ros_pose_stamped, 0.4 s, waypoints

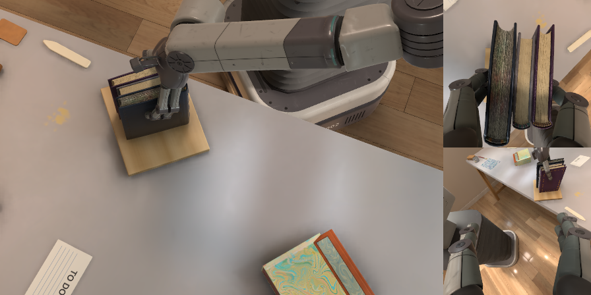R 431 -60 303, -13 77 -62, 99 3 -17, 126, tips 0 -75 146, 12 74 147, -12 74 147. L 579 323 122, 42 -3 -91, -7 -100 0, 65, tips 0 45 146, 12 -37 147, -12 -37 147. Camera 714 915 1369, -16 -33 -93, -92 40 2
right_pose: {position: {x: 0.4310, y: -0.0600, z: 0.3030}, orientation: {x: -0.654, y: -0.620, z: -0.244, w: 0.359}}
right_gripper: {position: 0.1261}
right_thumb: {thumb_x: 0.0000, thumb_y: -0.0749, thumb_z: 0.1456}
right_index: {index_x: 0.0115, index_y: 0.0736, index_z: 0.1467}
right_middle: {middle_x: -0.0115, middle_y: 0.0736, middle_z: 0.1467}
left_pose: {position: {x: 0.5788, y: 0.3227, z: 0.1221}, orientation: {x: 0.976, y: -0.035, z: 0.215, w: 0.006}}
left_gripper: {position: 0.0651}
left_thumb: {thumb_x: 0.0000, thumb_y: 0.0453, thumb_z: 0.1456}
left_index: {index_x: 0.0115, index_y: -0.0366, index_z: 0.1467}
left_middle: {middle_x: -0.0115, middle_y: -0.0372, middle_z: 0.1468}

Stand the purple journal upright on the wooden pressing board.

right_pose: {position: {x: 0.4306, y: -0.0599, z: 0.3033}, orientation: {x: -0.653, y: -0.620, z: -0.244, w: 0.358}}
left_pose: {position: {x: 0.5775, y: 0.3234, z: 0.1236}, orientation: {x: 0.976, y: -0.034, z: 0.214, w: 0.006}}
left_gripper: {position: 0.0681}
left_thumb: {thumb_x: 0.0000, thumb_y: 0.0465, thumb_z: 0.1455}
left_index: {index_x: 0.0115, index_y: -0.0386, index_z: 0.1467}
left_middle: {middle_x: -0.0115, middle_y: -0.0393, middle_z: 0.1469}
